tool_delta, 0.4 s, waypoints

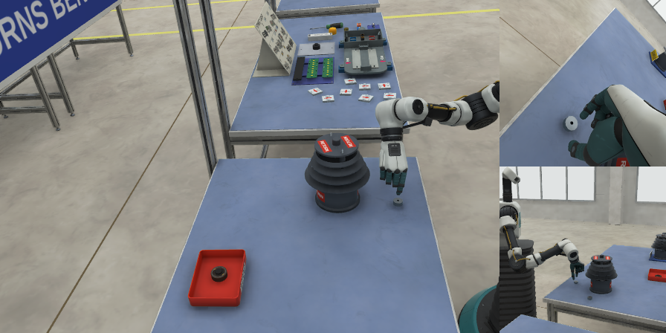R 345 865 1105, 0 100 0, -11 0 -99, 23, tips 15 21 124, 15 73 125, 6 43 74, -10 41 66, -21 39 59. Base. Camera 923, -7 56 83, 99 12 0

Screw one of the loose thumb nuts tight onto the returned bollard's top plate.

R502519509500500493499t500500500i500500500m500500500r500500500l500500501
